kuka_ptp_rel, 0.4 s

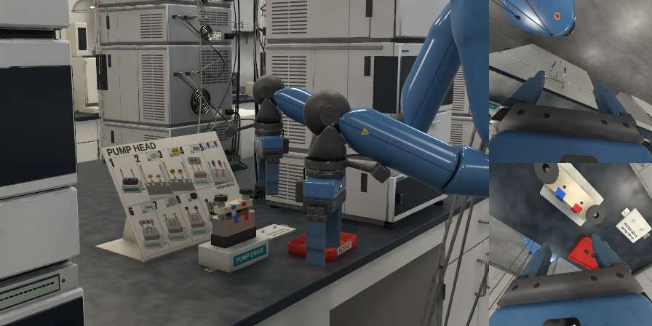R joints -13 15 99 0 -114 161, 505 -120 187, 1 0 -100, 52 -85 0, 78. L joints 21 -23 138 0 -115 -21, 265 287 182, 0 0 -100, 0 100 0, 94. Torso joints 791. Base. Camera 16 1274 506, 36 -92 -18, -93 -37 0

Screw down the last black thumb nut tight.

R: PTP_REL {A1 -4.10, A2 -7.49, A3 7.31, A4 0.18, A5 -0.01, A6 -4.28}
R: GRIP(93.6)
L: PTP_REL {A1 -0.13, A2 0.18, A3 -0.18, A4 -0.03, A5 -0.06, A6 0.12}
